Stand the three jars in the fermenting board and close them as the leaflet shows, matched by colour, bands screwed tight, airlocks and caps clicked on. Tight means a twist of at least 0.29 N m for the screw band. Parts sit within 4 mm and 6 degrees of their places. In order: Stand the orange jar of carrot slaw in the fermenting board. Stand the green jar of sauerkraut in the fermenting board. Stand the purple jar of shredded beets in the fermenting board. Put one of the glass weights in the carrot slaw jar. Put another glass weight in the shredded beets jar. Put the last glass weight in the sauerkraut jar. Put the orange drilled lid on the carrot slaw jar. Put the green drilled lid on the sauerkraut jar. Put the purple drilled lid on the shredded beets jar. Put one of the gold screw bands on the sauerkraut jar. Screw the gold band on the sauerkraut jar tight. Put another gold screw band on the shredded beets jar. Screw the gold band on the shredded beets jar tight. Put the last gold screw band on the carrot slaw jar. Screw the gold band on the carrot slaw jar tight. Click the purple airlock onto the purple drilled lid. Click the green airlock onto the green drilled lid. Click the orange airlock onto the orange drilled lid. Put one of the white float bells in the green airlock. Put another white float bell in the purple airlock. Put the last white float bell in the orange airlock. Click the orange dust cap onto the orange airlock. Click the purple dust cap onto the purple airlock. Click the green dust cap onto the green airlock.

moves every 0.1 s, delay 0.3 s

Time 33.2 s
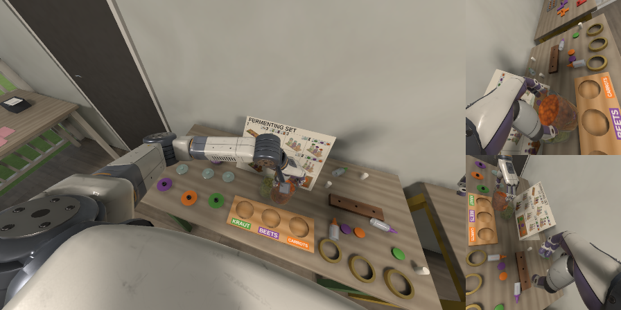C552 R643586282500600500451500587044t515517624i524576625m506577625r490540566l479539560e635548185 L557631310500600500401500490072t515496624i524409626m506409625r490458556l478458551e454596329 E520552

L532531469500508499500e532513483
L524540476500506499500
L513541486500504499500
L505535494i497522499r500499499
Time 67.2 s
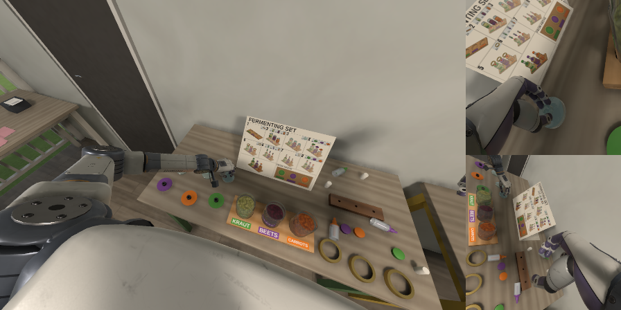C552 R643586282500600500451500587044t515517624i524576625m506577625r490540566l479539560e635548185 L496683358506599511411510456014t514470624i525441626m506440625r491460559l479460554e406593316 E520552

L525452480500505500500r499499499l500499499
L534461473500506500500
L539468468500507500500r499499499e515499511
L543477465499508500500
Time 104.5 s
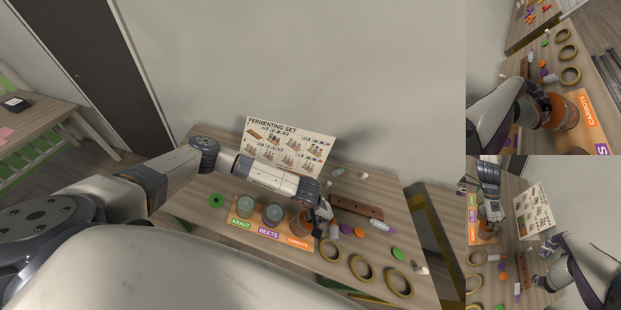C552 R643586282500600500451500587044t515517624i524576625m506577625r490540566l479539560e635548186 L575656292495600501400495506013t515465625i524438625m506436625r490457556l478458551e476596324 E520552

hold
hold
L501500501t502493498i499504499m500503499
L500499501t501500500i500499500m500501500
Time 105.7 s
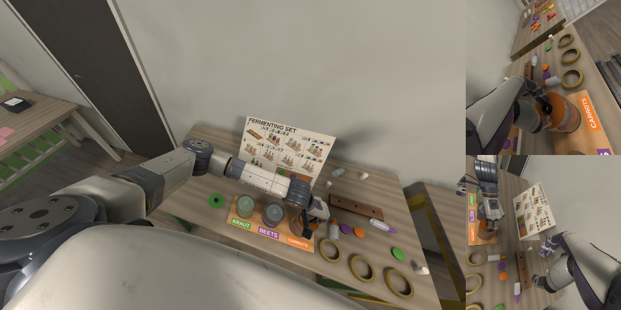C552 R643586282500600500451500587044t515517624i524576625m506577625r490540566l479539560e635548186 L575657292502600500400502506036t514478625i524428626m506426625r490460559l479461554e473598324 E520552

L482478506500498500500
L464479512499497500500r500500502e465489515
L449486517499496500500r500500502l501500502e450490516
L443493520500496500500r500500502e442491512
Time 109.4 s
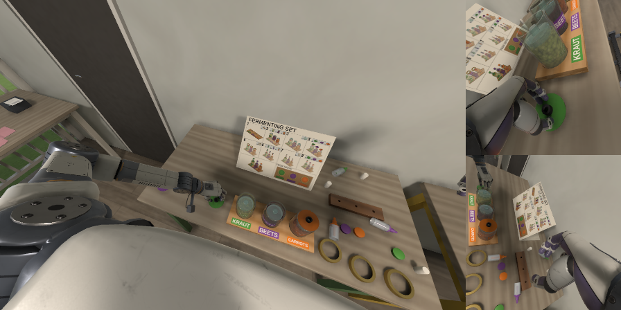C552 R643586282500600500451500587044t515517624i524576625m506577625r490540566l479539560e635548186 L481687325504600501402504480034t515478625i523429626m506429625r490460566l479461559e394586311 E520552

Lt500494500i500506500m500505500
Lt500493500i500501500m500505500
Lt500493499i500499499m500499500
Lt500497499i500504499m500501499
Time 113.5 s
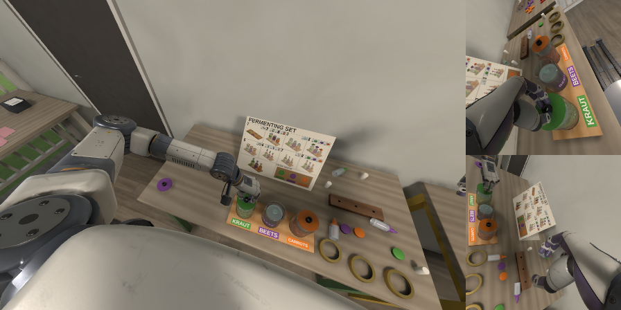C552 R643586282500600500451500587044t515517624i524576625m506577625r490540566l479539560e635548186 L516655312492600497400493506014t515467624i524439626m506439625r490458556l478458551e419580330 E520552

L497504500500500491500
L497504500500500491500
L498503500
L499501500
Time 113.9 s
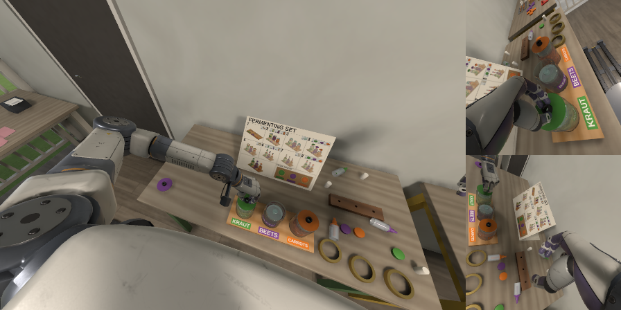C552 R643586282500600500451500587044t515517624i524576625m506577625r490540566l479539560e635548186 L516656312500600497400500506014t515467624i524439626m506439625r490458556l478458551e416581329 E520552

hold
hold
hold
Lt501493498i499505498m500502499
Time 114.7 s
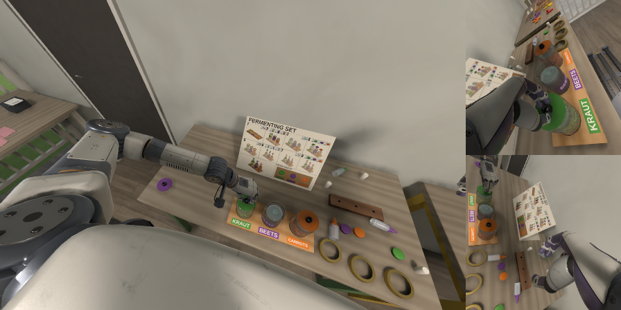C552 R643586282500600500451500587044t515517624i524576625m506577625r490540566l479539560e635548186 L516657312504600497400504506015t515468624i525438626m506439625r490458556l478458551e414581327 E520552

Li499491500r500503503l501502505
Li499495500m500495500r500501506l500501504
Lr500501504l501502504
L498496501500499500500r500500503l500501504
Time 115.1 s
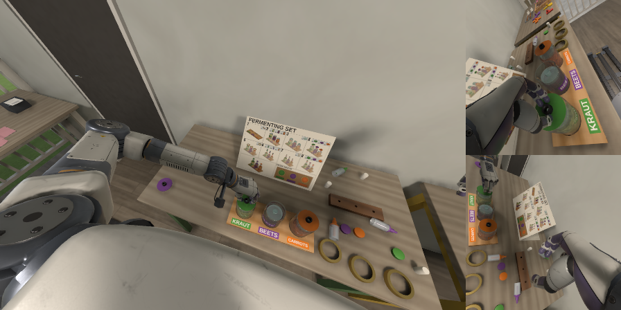C552 R643586282500600500451500587044t515517624i524576625m506577625r490540566l479539560e635548186 L516656312504600497400504506031t515476625i524430626m506430625r490459558l478459552e413581327 E520552

L495486502500498500500m501500500r500500502l501501504
L486481505500494500500r500500502
L472485509500488500500r500500502
L460495512500483500500r500500502l500500501
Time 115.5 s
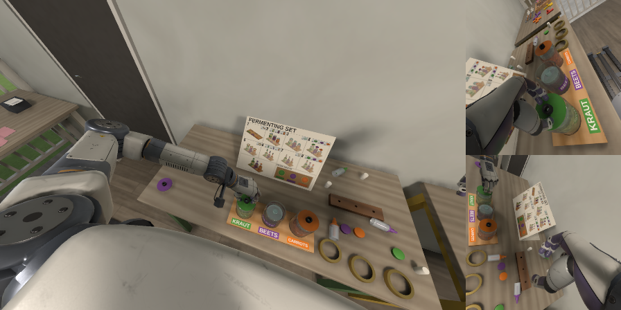C552 R643586282500600500451500587044t515517624i524576625m506577625r490540566l479539560e635548185 L515653312504600497400504504034t515478625i524429626m506429625r490460563l479461558e412580327 E520552

L454502514500481500500r500500502
L453507514500481500500
L453510515501480500500
L454512516501480501500
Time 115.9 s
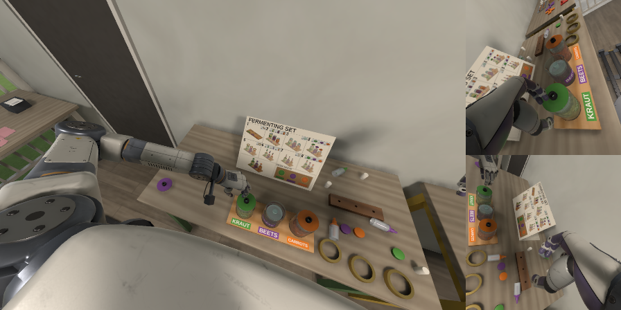C552 R643586282500600500451500587044t515517624i524576625m506577625r490540566l479539560e635548186 L500651318505600498402505482034t515478625i524429626m507429625r490460565l479461559e398577319 E520552

L454513515500480501500
L454513515500481501500
L453513515500480500500
L453512516501480500500
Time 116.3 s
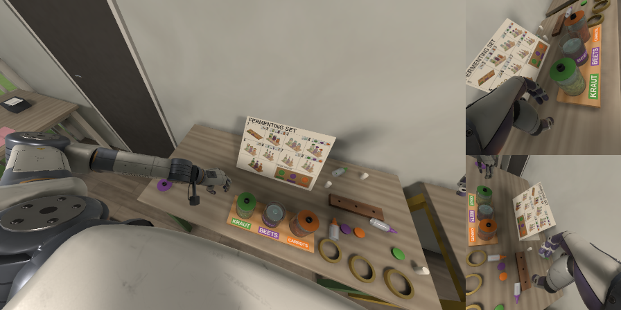C552 R643586282500600500451500587044t515517624i524576625m506577625r490540566l479539560e635548186 L481656324505600500410504456034t515478625i524429626m507429625r490460566l479461559e384573306 E520552

L454512515501480500500
L455512515500481501500
L454513515500480501500
L454513516500480501500
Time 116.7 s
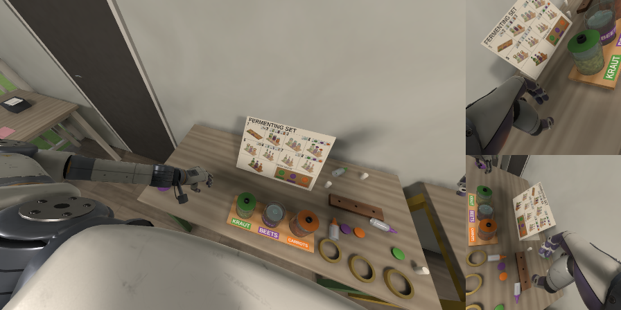C552 R643586282500600500451500587044t515517624i524576625m506577625r490540566l479539560e635548186 L465660329505600502423504436034t515478625i524429626m507429625r490460566l479461559e377567297 E520552

L453513515500480501500
L453512516500480500500
L454513515500480500500
L454513515501480501500
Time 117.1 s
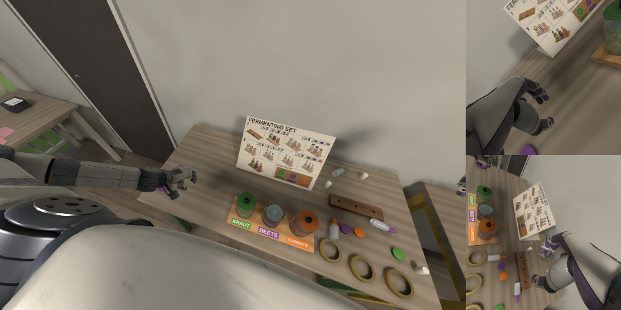C552 R643586282500600500451500587044t515517624i524576625m506577625r490540566l479539560e635548186 L444666336503600502446503416034t515478625i524429626m507429625r490460566l479461559e374562292 E520552

L454513515500480501500
L454513515500480501500
L456514515500481500500
L460515513500483501500
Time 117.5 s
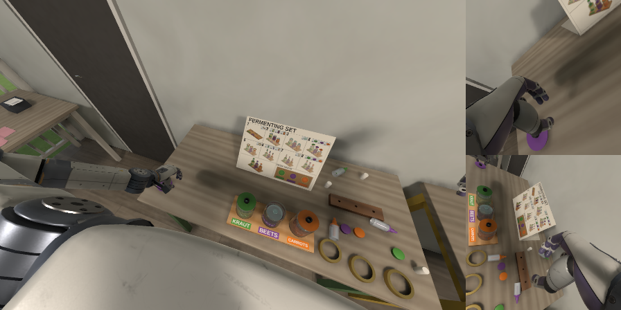C552 R643586282500600500451500587044t515517624i524576625m506577625r490540566l479539560e635548186 L426671343502600503471503404034t515478625i524429626m507429625r490460566l479461559e373560291 E520552

L469516510500486501500
L480513506500491501500
L491507503
L497502501
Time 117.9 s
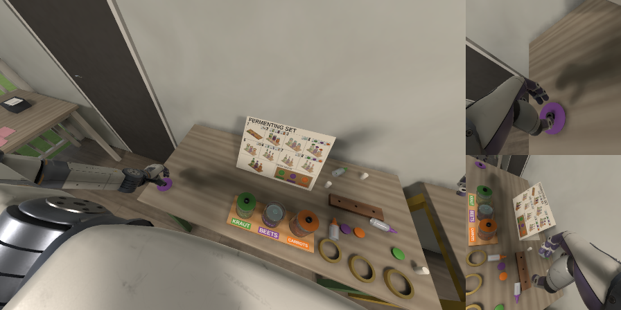C552 R643586282500600500451500587044t515517624i524576625m506577625r490540566l479539560e635548186 L413676347500600503490503401034t515478625i524429626m507429625r490460566l479461559e373561291 E520552

hold
hold
L500511500
L499521500e506515508
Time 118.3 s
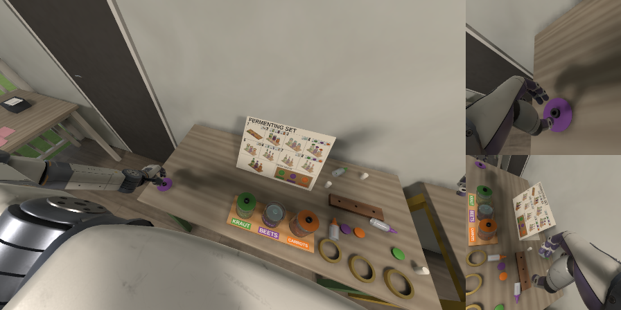C552 R643586282500600500451500587044t515517624i524576625m506577625r490540566l479539560e635548186 L410678348500600503494503400034t515478625i524429626m507429625r490460566l479461559e373563291 E520552

L499526500500499499500e507519508
L499521502
L500514499500500500500
hold
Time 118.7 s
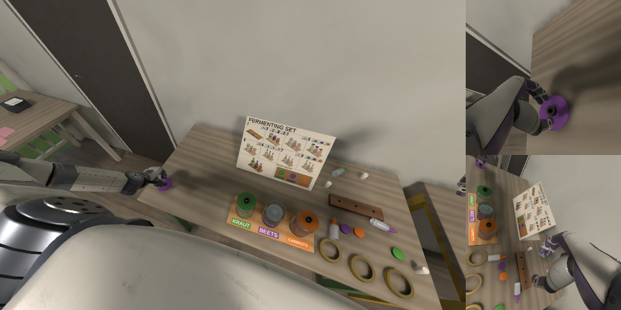C552 R643586282500600500451500587044t515517624i524576625m506577625r490540566l479539560e635548186 L410684348500600503494503400034t515478625i524429626m507429625r490460566l479461559e375567293 E520552

Lt501499500
hold
hold
Lt501495500i500506500m500504500
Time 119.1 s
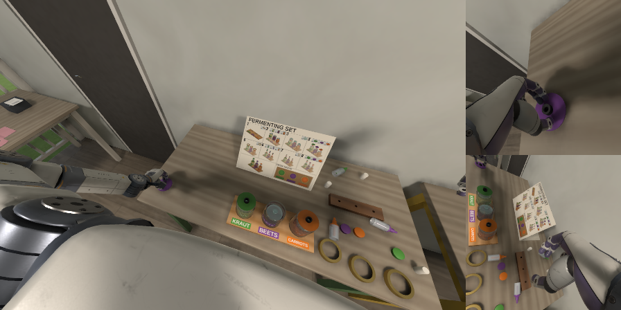C552 R643586282500600500451500587044t515517624i524576625m506577625r490540566l479539560e635548186 L410687348500600503494503400033t514477624i524429626m507429625r490460566l479461559e375570294 E520552

hold
Li500506500m500505500
Lt500495500i500506500m500505500
Lt500496500i500507499
Lt500495500i500501499m500505500
Lt500494500m500499500
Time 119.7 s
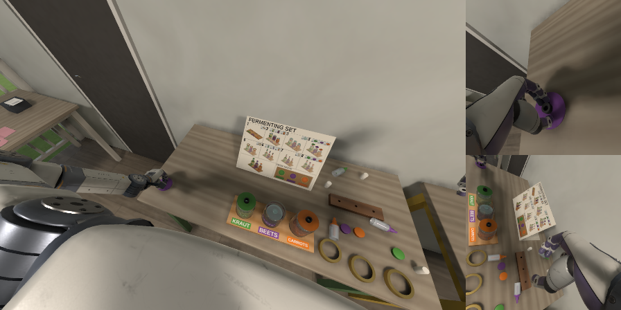C552 R643586282500600500451500587044t515517624i524576625m506577625r490540566l479539560e635548186 L410687348500600503494503400024t515473624i524435626m507434625r490460566l479461559e375570294 E520552

Lt500494500
Lt500494500
Lt500493499
Lt500493499m500501500
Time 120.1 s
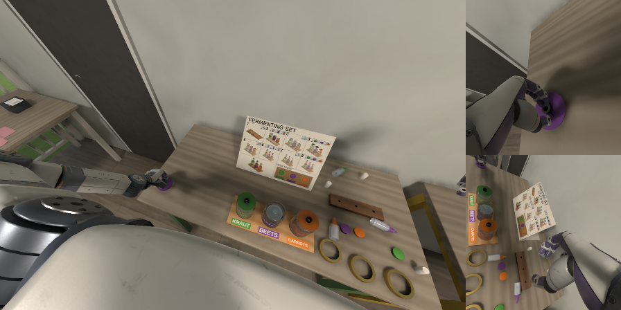C552 R643586282500600500451500587044t515517624i524576625m506577625r490540566l479539560e634548186 L410687348500600503494503400020t515470625i524436625m507435626r490460566l479461559e375570294 E520552

Lt500493499i499500500
Lt501495498i499502499m500503499
Lt501491497i499506499m499506498r500499498l500499498
Lt502488496i499508498m499508497r500500497l501500497
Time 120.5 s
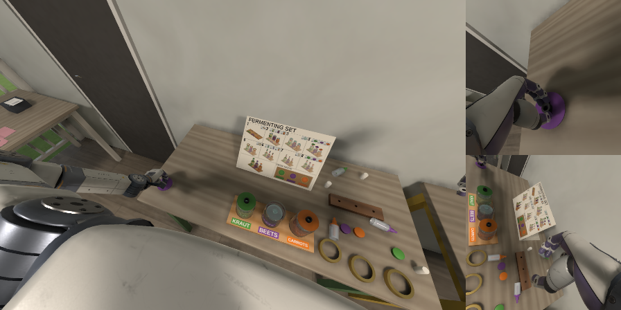C552 R643586282500600500451500587044t515517624i524576625m506577625r490540566l479539560e635548186 L410687348500600503494503400016t515465625i524435625m507434626r490460566l479461559e375570294 E520552

Ll501499497
Lm500506498r500500497l501499497
Lm500505498r500500497
Lt501488496l500500498
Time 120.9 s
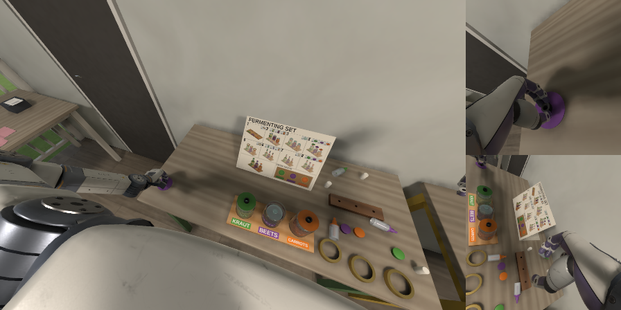C552 R643586282500600500451500587044t515517624i524576625m506577625r490540566l479539560e635548186 L410687348500600503494503400014t515464624i524436625m506436625r490460563l479461557e376570293 E520552

Lr500500497l500500498
L501497499
L505489498500501500500r500499497l500499498
L515481496500504500500
L530475491501509500500
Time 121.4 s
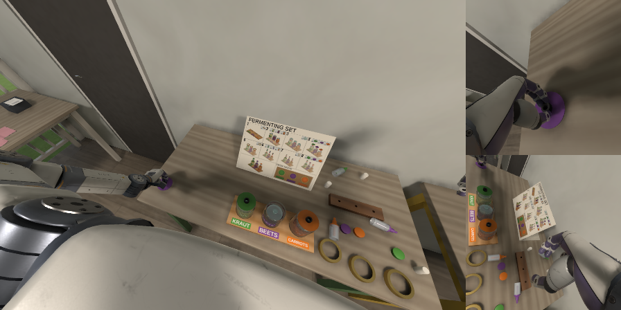C552 R643586282500600500451500587044t515517624i524576625m506577625r490540566l479539560e635548186 L410687348500600503494503400013t515464624i524436625m506436625r490460559l479460554e375570293 E520552

L543473486500512500500r499499499l500499498
L551474483500514500500
L553476483500514500500
L553479482500515500500i499507498r500498499
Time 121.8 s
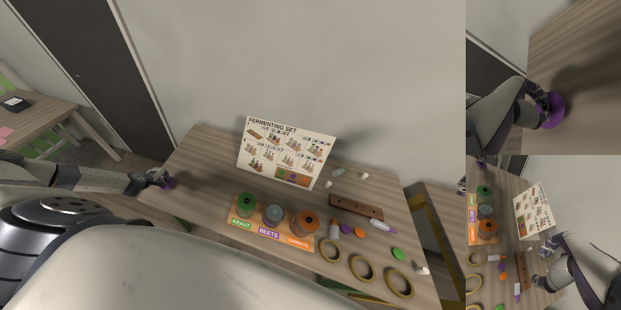C552 R643586282500600500451500587044t515517624i524576625m506577625r490540566l479539560e635548186 L418680345501600504486504401013t515464624i524436625m506436625r490459557l478459552e374565292 E520552

L553479482500515500500
L554479483500515500500
L555479483500515499500
L555480482499515499500
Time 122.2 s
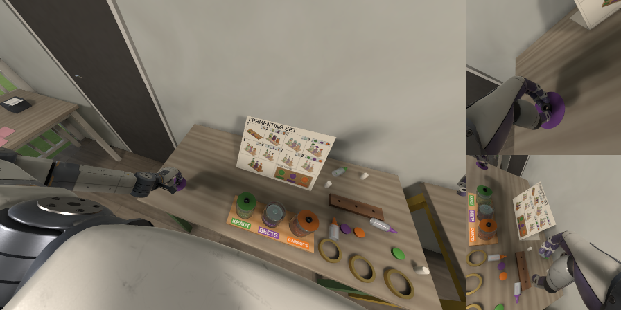C552 R643586282500600500451500587044t515517624i524576625m506577625r490540566l479539560e635548186 L441669337501600504465504407013t515464624i524436625m506436625r490457556l478458551e375565293 E520552

L555480482499515500500e512515516
L554480482500515500500
L554479483500515500500
L554480482500515500500
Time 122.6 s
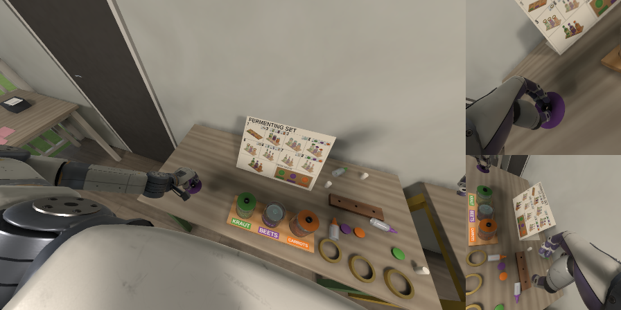C552 R643586282500600500451500587044t515517624i524576625m506577625r490540566l479539560e635548186 L460662331502600503449504414013t514464624i524436625m506436625r490457556l478458550e378571297 E520552

L555479482500516500500
L554480482500515499500e532522527
L555479482499515499500
L555479483499515500500
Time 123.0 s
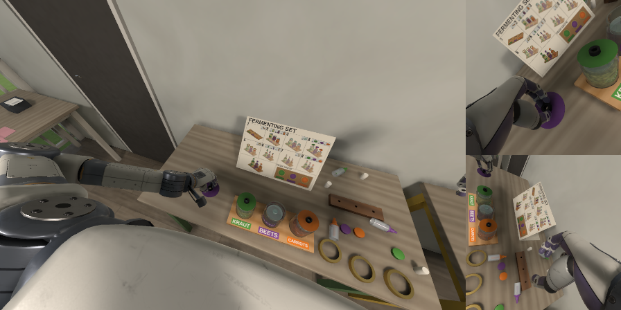C552 R643586282500600500451500587044t515517624i524576625m506577625r490540566l479539560e635548186 L484653323502600503430503429013t514464624i524436625m506436625r490457556l478458550e387580306 E520552

L555479482500515500500
L554479482500515500500e550514530
L555480482500515500500e554510530
L555481482500515500500e559507527
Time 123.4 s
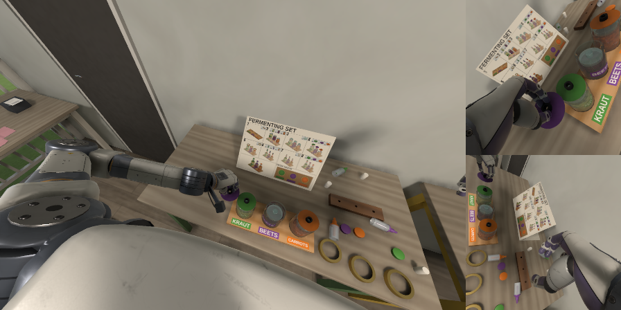C552 R643586282500600500451500587044t515517624i524576625m506577625r490540566l479539560e635548186 L503646316503600502418503442013t514464624i524436625m506436625r490457556l478458550e402588317 E520552

L556487482500515500500e559507522
L557492481500516499500e560504518
L551507483500515499500e552508509
L542524486500512500500t500489497
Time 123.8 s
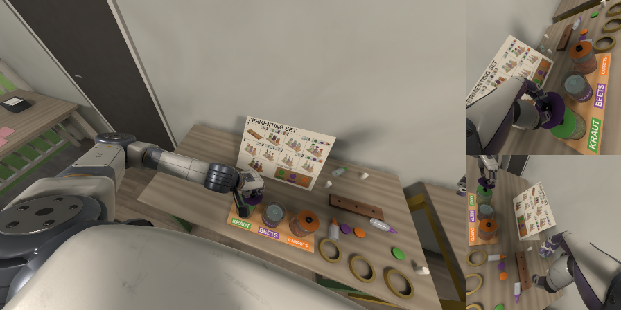C552 R643586282500600500451500587044t515517624i524576625m506577625r490540566l479539560e635548186 L525638309503600501408503460013t514464624i524436625m506436625r490457556l478458550e425591328 E520552

L528536490500508500500
L513537496
L502528499
L499514500
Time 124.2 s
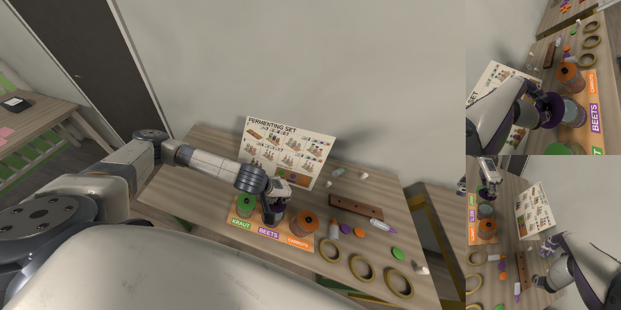C552 R643586282500600500451500587044t515517624i524576625m506577625r490540566l479539560e634548186 L544643302503600501402503478013t514464624i524436625m506436625r490457556l478458550e443596329 E520552

L499504500
Lt502488496
hold
hold
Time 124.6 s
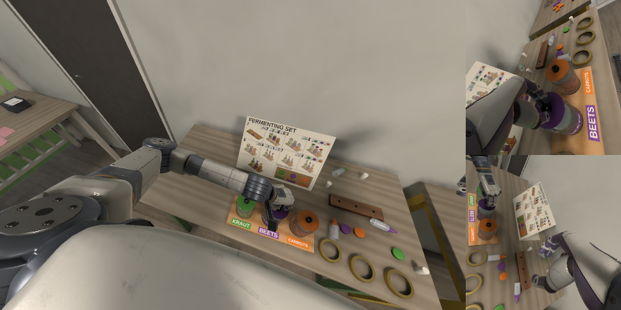C552 R643586282500600500451500587044t515517624i524576625m506577625r490540566l479539560e635548186 L546652302503600501402503480013t513464625i524437625m506436625r490457556l478458550e443599327 E520552

L499502501498500503500
L499504501497500507500
L499505502497500510500
L499505501497500510500
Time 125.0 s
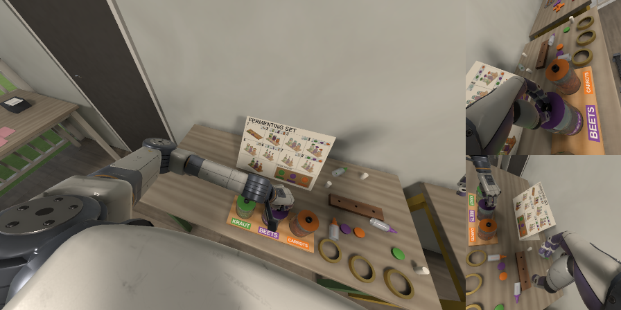C552 R643586282500600500451500587044t515517624i524576625m506577625r490540566l479539560e635548186 L546652302503600501402503480013t513464624i524437625m506436625r490457556l478458550e443599327 E520552

L500505501
L500505500t503489496i499507498
L501504500
L502502500
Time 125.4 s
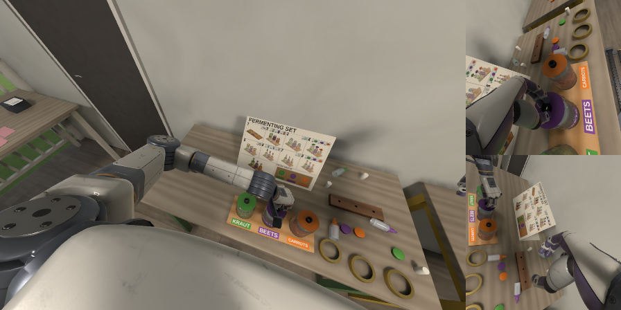C552 R643586282500600500451500587044t515517624i524576625m506577625r490540566l479539560e635548186 L545654302491600497402491480013t513464624i524437625m506436625r490457556l478458550e448597329 E520552

L501502501501500497500
L500503500501500494500
L498504500502500492500e484506495
L497504499502500491500e484505495
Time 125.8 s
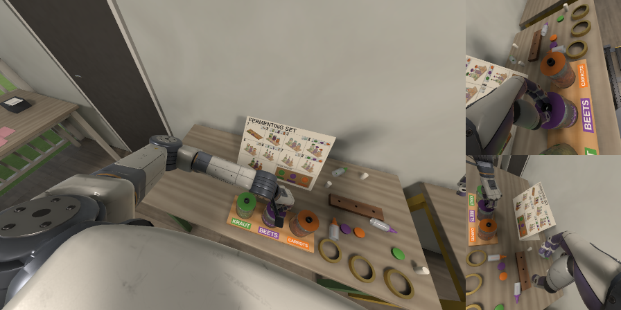C552 R643586282500600500451500587044t515517624i524576625m506577625r490540566l479539560e635548186 L546655302492600497402491480013t514464624i524437625m506436625r490457556l478458550e448598328 E520552

L497503499
hold
hold
hold
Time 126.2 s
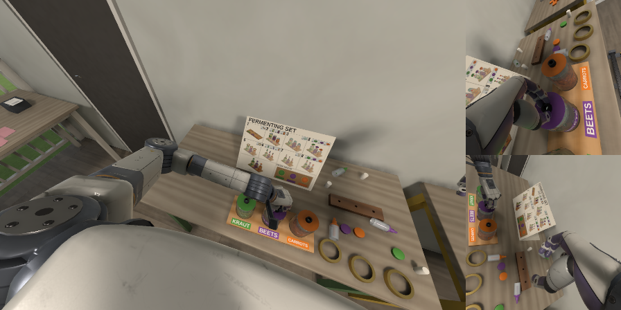C552 R643586282500600500451500587044t515517624i524576625m506577625r490540566l479539560e635548186 L545657302501600499402501480013t514465624i524437625m506436625r490457556l478458550e442600326 E520552

hold
L500500500t501491498i499505499m500503499
L500499500t500497500i499502500m500501500
Lt500501500i500499500m500499500
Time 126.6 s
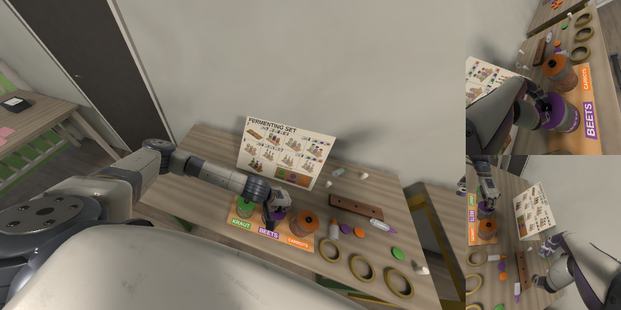C552 R643586282500600500451500587044t515517624i524576625m506577625r490540566l479539560e635548186 L545657302502600499402502480013t514465624i524437625m506436625r490457556l478458550e442600326 E520552

Lt500503500i500497500m500497500
L500500500t500505500i500495500m500495500
Lt501512500i500491500m500491500r500502503l500502504
Lt501509500i500494500m500494500r500501503l500501503
Li500498500m500499500r500502506l501502506
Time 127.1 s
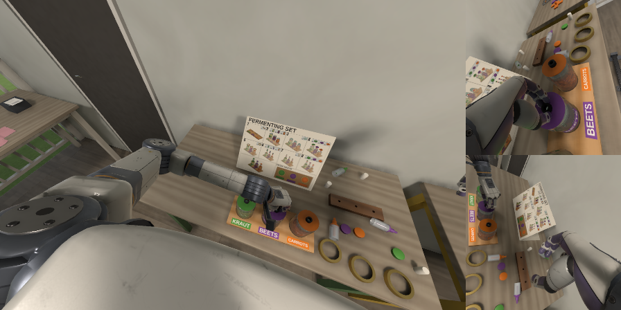C552 R643586282500600500451500587044t515517624i524576625m506577625r490540566l479539560e635548186 L545657302502600499402502480018t514467625i524434625m506434625r490457556l478458550e442600326 E520552

L499499500r500501503l501501503
L495491503500499500500r500500502l500500502
L489483506500497500500r500500502l500500502
L477477514500494500500
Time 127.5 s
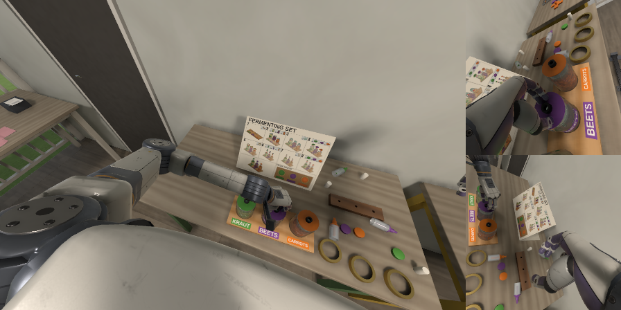C552 R643586282500600500451500587044t515517624i524576625m506577625r490540566l479539560e635548186 L545656302502600499402502480033t515477625i524429625m506429625r490459561l479460556e442600326 E520552

L466477520500492500500r500500502
L457478526500490500500r500500502l500500502
L455481526500489500500r500500502
L453483527500489501500e452476494
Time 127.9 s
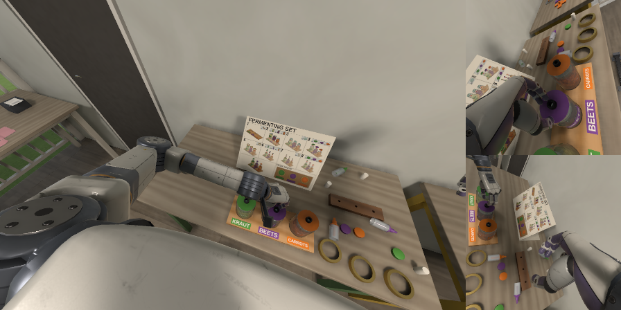C552 R643586282500600500451500587044t515517624i524576625m506577625r490540566l479539560e634548186 L539650306502600499403502475033t515477625i524429625m506429625r490459563l478461558e433595328 E520552

L454484527500489501500r500501501l501500501e453473492
L454484527500489501500r500501501
L454484527500489501500
L453484528500489501500
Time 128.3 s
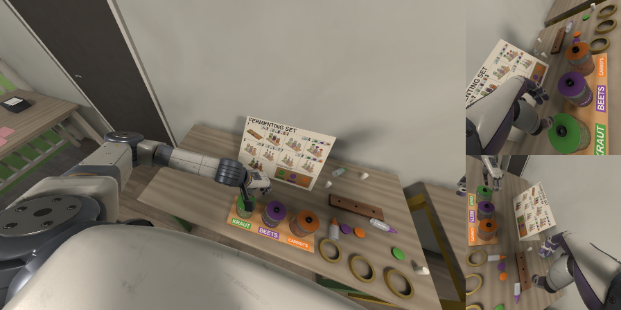C552 R643586282500600500451500587044t515517624i524576625m506577625r490540566l479539560e635548185 L521642316502600499408502461033t515477625i524429625m506429625r490459565l478461559e414586325 E520552

L453485528500489501500
L453485527500489500500
L453485528500489501500
L453484528500489501500
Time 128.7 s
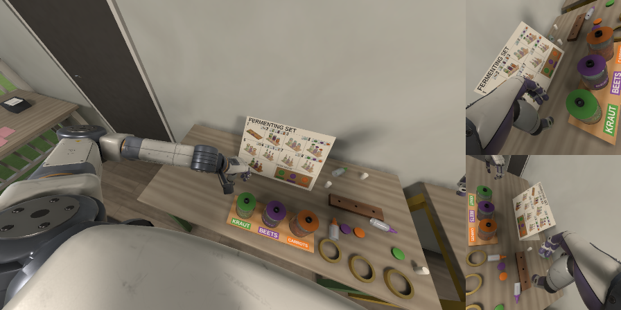C552 R643586282500600500451500587044t515517624i524576625m506577625r490540566l479539560e635548186 L503636327501600500415501447033t515477625i524429625m506429625r490460566l479461560e397576318 E520552

L454484527500489501500
L454485527500489501500
L457485526500490500500
L464488522500491500500
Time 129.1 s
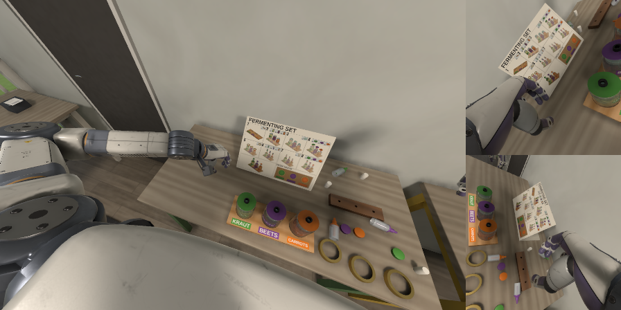C552 R643586282500600500451500587044t515517624i524576625m506577625r490540566l479539560e635548186 L484630338501600500424500435033t515477625i524429625m506429625r490460566l479461560e383565307 E520552

L473491516500493500500
L485495509
hold
hold
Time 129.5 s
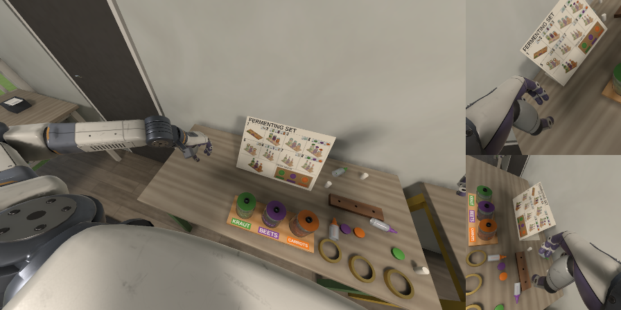C552 R643586282500600500451500587044t515517624i524576625m506577625r490540566l479539560e635548186 L469624348500600500433500426033t515477625i524429625m506429625r490460566l479461560e376558298 E520552

L500501500500500501500
hold
L500500500
hold
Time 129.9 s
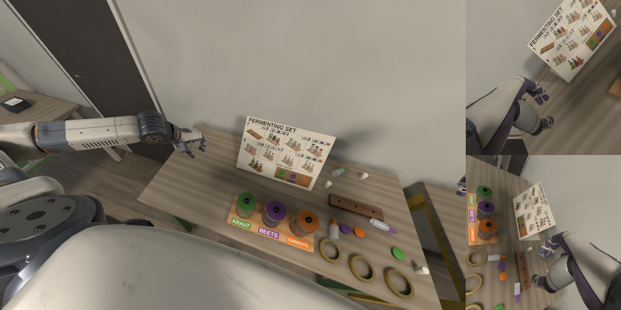C552 R643586282500600500451500587044t515517624i524576625m506577625r490540566l479539560e635548186 L466624349500600500435500424033t515477625i524429625m506429625r490460566l479461560e376557297 E520552

B500496504
B500485518
B500469536
B500455552
B498446561
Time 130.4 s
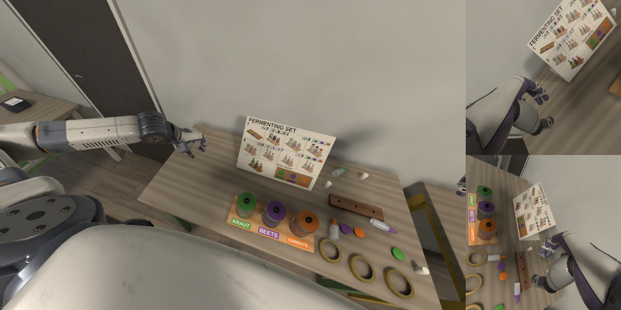C552 R644586282500600500451500587045t515517624i524576625m506577625r490540566l479539560e636548185 L466624349500600500435500424033t515477625i524429625m506429625r490460566l479461560e377558297 E520552

B495445564
B493451557
B494462545
B496478527
